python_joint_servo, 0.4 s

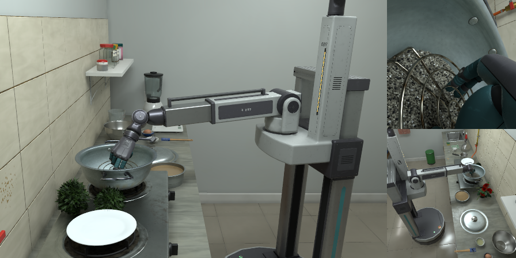R joints 0 85 180 32 -56 -85, 803 82 168, 33 -14 -93, 39 92 0, 53, tips 17 14 122, 24 81 123, 7 82 123, -8 29 65, -16 31 56. Torso joints 714. Base. Camera 920 1499 756, -27 -92 -28, -96 28 3
arm.servo_j([-0.002, 1.491, 0.180, 0.561, -0.983, -1.489])
arm.gripper.move(0.053)
arm.move_thumb(0.017, 0.014, 0.122)
arm.move_index(0.024, 0.081, 0.123)
arm.move_middle(0.007, 0.082, 0.123)
arm.move_ring(-0.008, 0.029, 0.065)
arm.move_little(-0.016, 0.031, 0.056)
torso.move(0.714)
base.move(0.000, 0.000, 0.000)

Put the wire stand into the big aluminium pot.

arm.servo_j([-0.003, 1.492, 0.179, 0.560, -0.984, -1.488])
arm.gripper.move(0.071)
arm.move_thumb(0.015, 0.003, 0.122)
arm.move_index(0.024, 0.089, 0.123)
arm.move_middle(0.007, 0.090, 0.123)
arm.move_ring(-0.008, 0.030, 0.072)
arm.move_little(-0.017, 0.030, 0.065)
